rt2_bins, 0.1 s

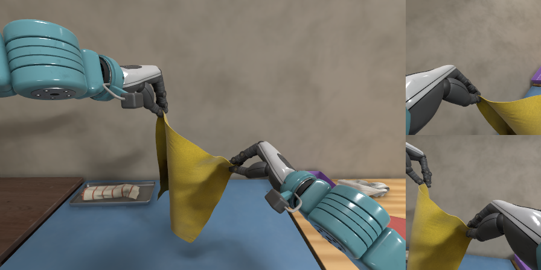R 584 -71 1097, 57 66 -49, 77 -21 61, 0, tips 14 41 125, 23 49 125, 4 48 126. L 611 91 1222, 57 -21 -80, -75 27 -61, 0, tips 14 -39 125, 19 -49 125, 5 -50 125. Base. Head 0 20. Camera 199 0 1313, 94 0 -34, 0 -100 0

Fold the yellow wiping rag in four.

0 126 126 128 117 123 130 254 128 128 128 128 128 128 128 128 128 125 129 123 128 129 128 255 128 128 128 128 128 128 128 128 128 128 128 128 128 128
